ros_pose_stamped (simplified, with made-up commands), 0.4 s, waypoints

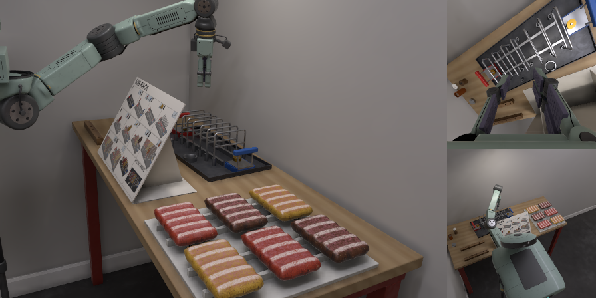R 822 -55 262, 7 16 -98, -42 -89 -18, 43. Base. Camera 275 -1334 505, 42 84 -34, 90 -43 5
pose: {position: {x: 0.8223, y: -0.0545, z: 0.2615}, orientation: {x: -0.972, y: 0.216, z: -0.018, w: 0.087}}
gripper: {position: 0.0426}
base: {forward: 0.0000, left: 0.0000, turn_left: 0.000}

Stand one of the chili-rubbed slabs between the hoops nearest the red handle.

pose: {position: {x: 0.8078, y: -0.1566, z: 0.2369}, orientation: {x: -0.945, y: 0.304, z: -0.037, w: 0.113}}
gripper: {position: 0.0487}
base: {forward: -0.0001, left: 0.0000, turn_left: 0.000}
